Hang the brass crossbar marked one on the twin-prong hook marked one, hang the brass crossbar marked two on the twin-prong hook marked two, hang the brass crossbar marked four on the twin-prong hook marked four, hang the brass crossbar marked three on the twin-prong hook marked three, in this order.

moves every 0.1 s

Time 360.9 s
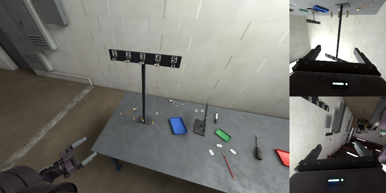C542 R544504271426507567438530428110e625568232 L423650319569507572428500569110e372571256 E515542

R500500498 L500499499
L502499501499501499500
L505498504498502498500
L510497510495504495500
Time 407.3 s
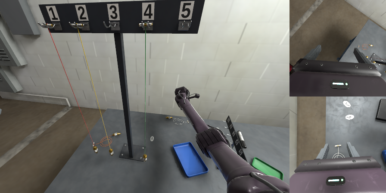C531 R585633404546589496491500400059e564590317 L367553316480584551593500536110e378518211 E478531

R500509499e498511502 L501510499e502511504
R501505498e497505502 L501506499e501505503
Re497500502
hold
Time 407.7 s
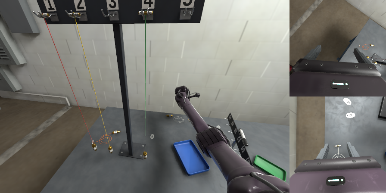C531 R585631404546589496491500400059e564590317 L367552316480584551593500536110e378517211 E478531

R500500499
hold
hold
R500503498500499500496
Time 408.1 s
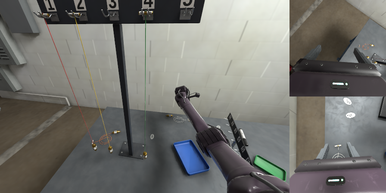C531 R585631405546589496491500400059e564589317 L367552316480584551593500536110e378517211 E478531

R500507499500498500492
R499512499500496500500
R500517499500495500487
R501520499500496500500
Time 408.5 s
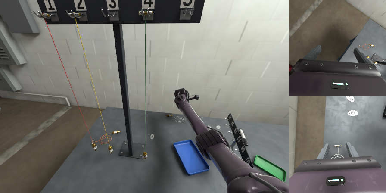C531 R585637405546589498496500400050e564592316 L367552316480584551593500536110e378517211 E478531

R502518500500497500492
R502513499
R501508498
R501504498
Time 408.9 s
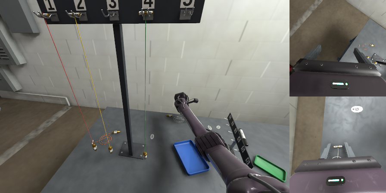C531 R585643405546589499499500400042e563593315 L367552316480584551593500536110e378517211 E478531

R501502499
hold
hold
R500500499500500501478
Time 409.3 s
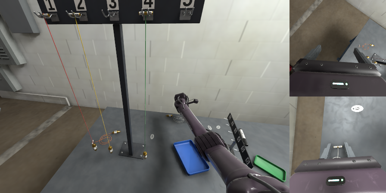C531 R586644405546589499499500400042e562593316 L367552316480584551593500536110e378517211 E478531

hold
hold
hold
hold
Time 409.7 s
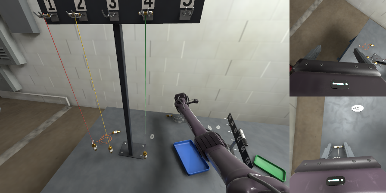C531 R585644405545589499499500400032e562593316 L367552316480584551593500536110e378517211 E478531

hold
R501498498
R501493498
R500485498
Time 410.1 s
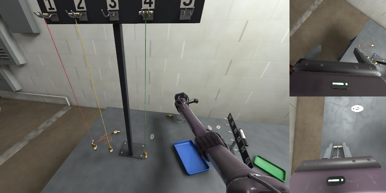C531 R585643405545589499499500400029e563593315 L367552316480584551593500536110e378517211 E478531

R500479498
R500476498
R500478499
R501483499
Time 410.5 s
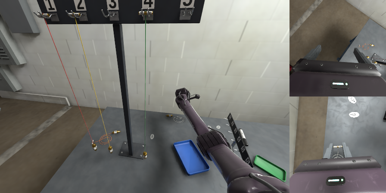C531 R585634405545589499499500400029e565592316 L367552316480584551593500536110e378517211 E478531

R501490499
hold
hold
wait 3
R499500499
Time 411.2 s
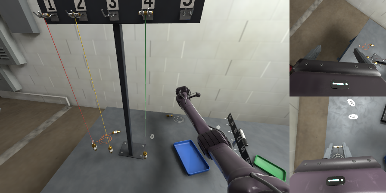C531 R586631405545589499499500400029e565591316 L367552316480584551593500536110e378517211 E478531

hold
hold
hold
R500498498 L500499498
R500495498e499496500 L500496498e500496503
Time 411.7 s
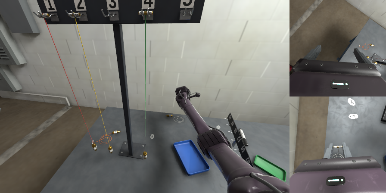C531 R585631405545589499499500400029e565591316 L367552316480584551593500536110e378517211 E478531

R500492498e499492500 L500492499e500492503
R501489499e498487501 L500489499e500488503
R500486499e497484502 L500487499e500485503
R500483499e497481502 L501483499e500482503
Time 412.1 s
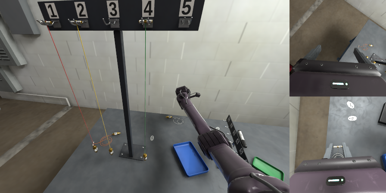C531 R585631405545589499499500400029e565591316 L367552316480584551593500536110e378517211 E478531

R500480498e498479502 L501479499e501480503
R500476498e498478502 L500477498e501478504
R500473498e499477502 L500474498e502477504
R500476499e498477502 L500477499e501478504
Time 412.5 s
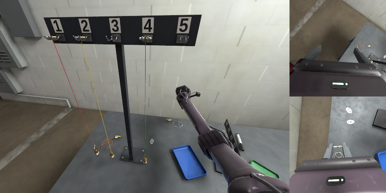C531 R585630405545589499499500400029e566591316 L367550316480584551593500536110e379517211 E478531

R500479499e497477502 L501479499e501479504
R500480499e497478502 L500480499e500479503
R500479499e497478502 L500480499e500479503
R501479498e498478502 L500480498e500479503
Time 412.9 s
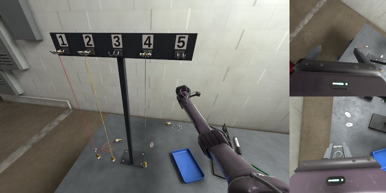C531 R585630405545589499499500400029e566591316 L367550316480584551593500536110e379517211 E478531

R500478498e498478502 L501479498e501479503
R500480498e497479502 L501479499e501479503
R500481498e497479502 L500481499e500480504
R500481499e497478502 L500481499e500480503
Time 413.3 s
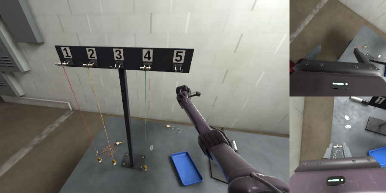C531 R585630405545589499499500400029e566591316 L367550316480584551593500536110e379516211 E478531

R500480499e497478502 L500481498e500480503
R500478498e498478502 L500479498e501479503
R500478498e498478502 L500479499e501479504
R501480498e497478502 L501480499e500480504
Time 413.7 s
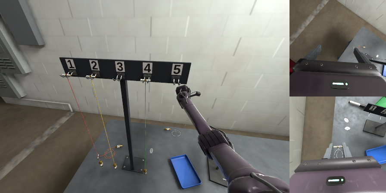C531 R585629405545589499499500400029e566591316 L367550316480584551593500536110e379516211 E478531

R501481498e497478502 L501480499e500480503
R500480499e497478502 L500480498e500479503
R500480499e497478502 L500480498e500479503
R500478498e497478502 L500479498e501479503
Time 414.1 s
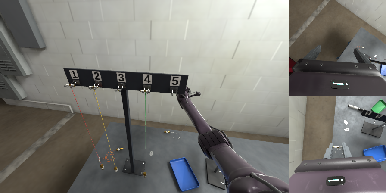C531 R585630405545589499499500400029e566591316 L367550316480584551593500536110e379517211 E478531

R500480498e497479502 L501481499e500480503
R500479498e497478502 L501480499e500479504
R500480498e497478502 L500480498e500479503
R500480499e497478502 L500480498e500479503
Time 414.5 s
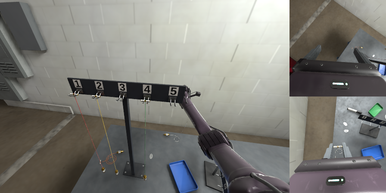C531 R585630405545589499499500400029e566591315 L367550316480584551593500536110e379517211 E478531

R500480498e497478502 L500480498e501479504
R500480498e497478502 L500480499e500479504
R500478498e497477502 L500478499e501478504
R500477498e497477502 L501478498e501478504
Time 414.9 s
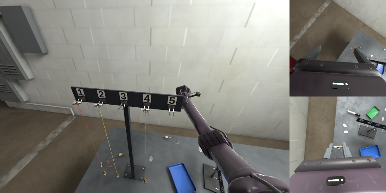C531 R585630405545589499499500400029e566591315 L367550316480584551593500536110e379517211 E478531

R501478498e497477502 L501480498e501479504
R501480498e497478502 L501481498e500480504
R500480498e497478502 L500480499e500479504
R500479498e497477502 L500479499e501478504
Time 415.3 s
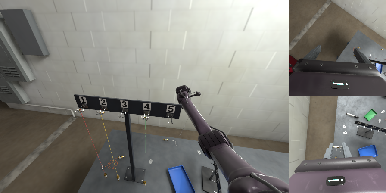C531 R585630405545589499499500400029e566591315 L367550316480584551593500536110e379517211 E478531

R500480498e496477502 L500480498e501479503
R500480498e497477502 L500480498e500479503
R500479499e497477502 L500479498e500478504
R501480499e496477502 L501480498e500479504
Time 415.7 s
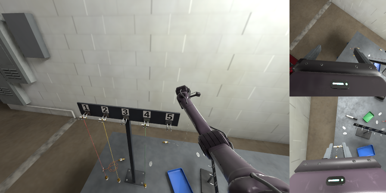C531 R585630405545589499499500400029e566591315 L367551316480584551593500536110e379517211 E478531

R501484498e496478502 L501484498e500481503
R500487498e496482502 L500488499e499484503
R500490498e496487502 L500491499e500489504
R500494498e497492502 L500494498e501493504
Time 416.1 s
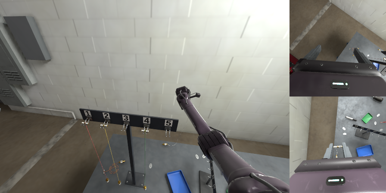C531 R585632405545589499499500400029e566592315 L367552316480584551593500536110e378518210 E478531

Re497495502
R500498498
hold
hold
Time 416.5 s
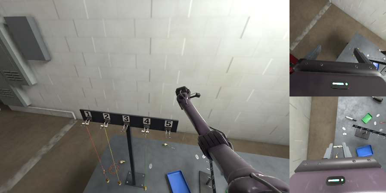C531 R585632405545589499499500400029e566592315 L367552316480584551593500536110e378518210 E478531

hold
R499497499501493498500 L501499499
R495496500501485497500
R484495503501479496500
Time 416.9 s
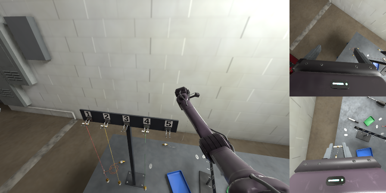C531 R584631405547588505510500401029e567595313 L367552316480584551593500536110e378518210 E478531

R471493506501475496500
R456491510502471495500
R446488514503468495500
R445483514503468495500
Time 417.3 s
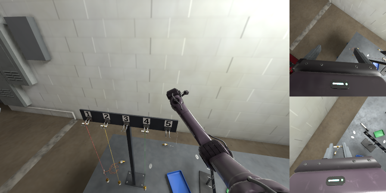C531 R566628411546584528551500414029e566600310 L367552316480584551593500536110e378517211 E478531

R450478512503469496500
R464472508503473497500 L501499498
R480467504503478498500
R492464501503483498500
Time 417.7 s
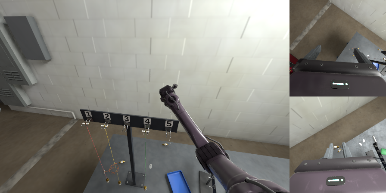C531 R550616415535580549582500442029e564602309 L367552316480584551593500536110e379518210 E478531

R498465499502488499500
R501465499501492500500
R501464500501495500500
R500464499501497499500
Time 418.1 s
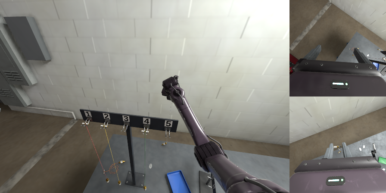C531 R549601416528579555589500454029e562601310 L367552316480584551593500536110e378518211 E478531

R500464498501498499500
R501464498501499499500
R501464497502500500500
R502465494502500499500
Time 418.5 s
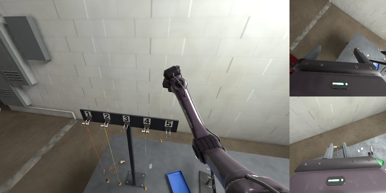C531 R549585415528577557590500456029e560595314 L367552316480584551593500536110e378518210 E478531

R503467490502499499500
R507478487503499499500
R511489484503500499500
R516496482503500498500
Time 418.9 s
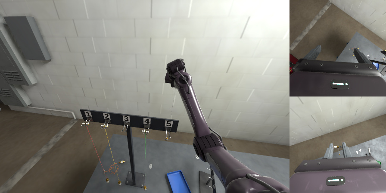C531 R552576410529574560590500457029e562595314 L367552316480584551593500536110e379518210 E478531

R520498481503500498500
R522499478503500499500
R521499475504500499500
R517499473504500498500
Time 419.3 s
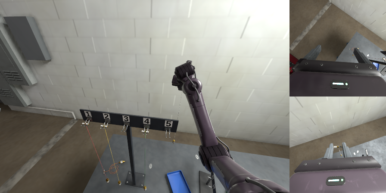C531 R560575401530570565591500458029e567602308 L367552316480584551593500536110e378518210 E478531

R514499472503500498500
R510499471503500498500
R505500471503500499500
R503500473503500499500
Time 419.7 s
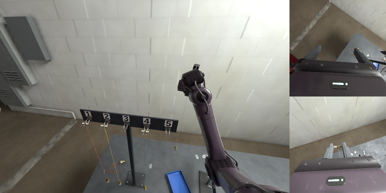C531 R564575389532566568591500458029e571609300 L367552316480584551593500536110e378517211 E478531

R501499475503500498500
R501499477503500498500
R501500479503500499500
R500500481503500499500
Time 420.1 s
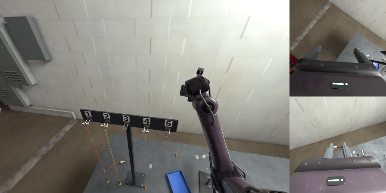C531 R564575379533562571591500458029e574613293 L367552316480584551593500536110e378517211 E478531

R500499484503500498500
R500499487503499499500
R500499489502499499500
R500499493501500499500
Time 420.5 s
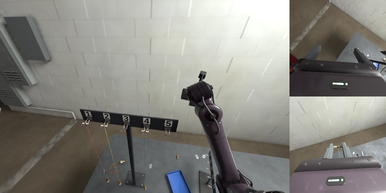C531 R564575374533558574591500459029e577615288 L367552316480584551593500536110e378517211 E478531

hold
hold
hold
hold
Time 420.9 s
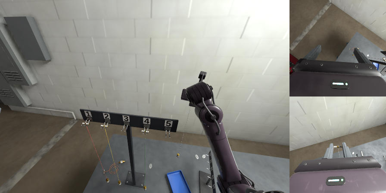C531 R564575373534558574591499459029e577615288 L367552316480584551593500536110e378517211 E478531

hold
R502500498
hold
hold
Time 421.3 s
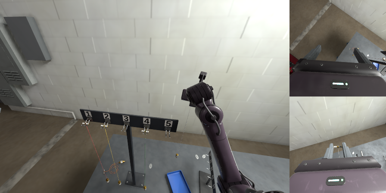C531 R564575373534558574591499459029e577615287 L367552316480584551593500536110e378517211 E478531

R501499499
hold
hold
R500499500
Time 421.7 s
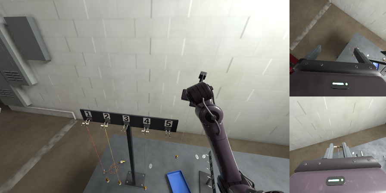C531 R564575373534558574591499459029e577615287 L367552316480584551593500536110e378517211 E478531

B498500500
R500499501 B497500499
R499499501 B497500499
R499499502 B496501499
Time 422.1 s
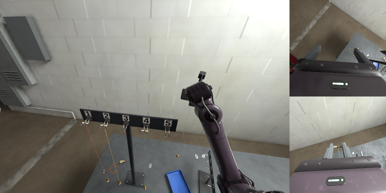C531 R564575374534558574591499459029e577615288 L367552316480584551593500536110e378517211 E478531

R498499504 B495501499
R497499505 B494501499
R497499506501499500500 B493500499
R497499506 B492500499
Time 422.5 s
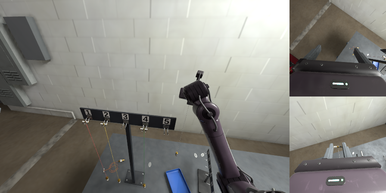C531 R562575377534558574591499459029e578613289 L367552316480584551593500536110e379517211 E478531

R497499507 B492501498
R497499508 B491501498
R495499508 B491501498
R494499509500499500500 B490501498
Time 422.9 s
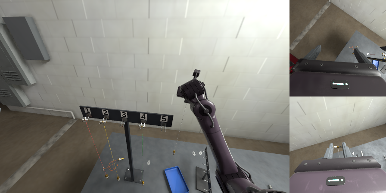C531 R560575381534557575591500459029e577612292 L367552316480584551593500536110e378517211 E478531

R495498510 B489501498
R494499510 B488501498
R494499511 B488501497
R494499512500499501500 B487501497
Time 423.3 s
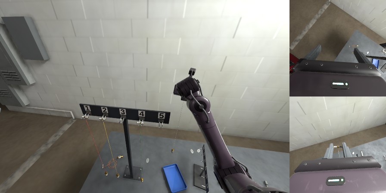C531 R557575386533557575592499460029e577609296 L367552316480584551593500536110e378517211 E478531

R494499512 B486501497
R493500512500499500500 B486501497
R493498513 B486501497
R492499514501499500500 B485501497
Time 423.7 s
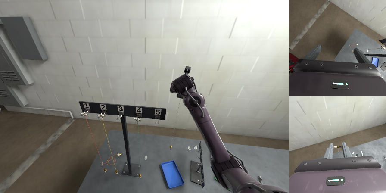C531 R554575393532558575592500461029e575607300 L367552316480584551593500536110e378518211 E478531

R492499514 B484501497
R492499514 B484501497
R492498514500499500500 B484501497
R492499515 B484502497
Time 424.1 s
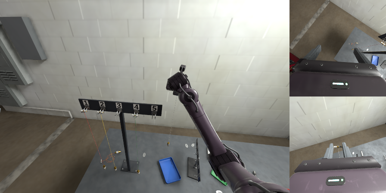C531 R550575400531558575592500462029e574603304 L367552316480584551593500536110e378518211 E478531

R491499516 B484502496
R490499515501499500500 B483501496
R491499515 B483501497
R492499515500499501500 B483502497
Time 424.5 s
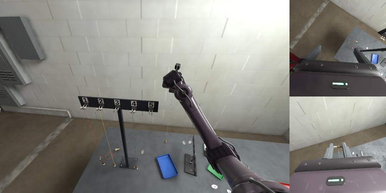C531 R546575407531557576593500463029e572600308 L367552316480584551593500536110e379517210 E478531

R492498515500499500500 B483502496
R490499516500498500500 B483501496
R490499516 B483501497
R490499515 B483501497
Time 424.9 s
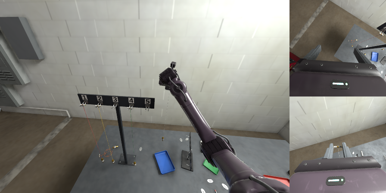C531 R542575415529558576593500464029e568596312 L367552316480584551593500536110e378518210 E478531

R492498515501499500500 B483502496
R492498515 B483502496
R491499514 B483501497
R490499514500499500500 B484501497
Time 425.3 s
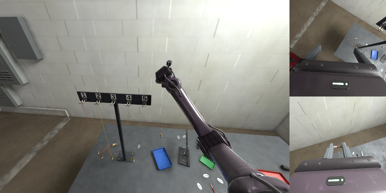C531 R538575423529558577594500465029e565591316 L367552316480584551593500536110e378518210 E478531

R491499514 B484501497
R492499514 B484501496
R492499513501499500500 B485501497
R492498513 B486502497
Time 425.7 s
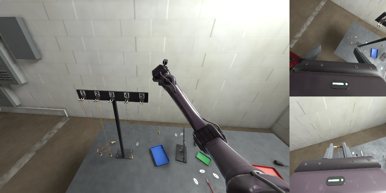C531 R534575429528558577594500466029e561587319 L367552316480584551593500536110e378518210 E478531

R492499513 B486502497
R492499512500499500500 B486501497
R492499510 B486501497
R493498510 B487501497
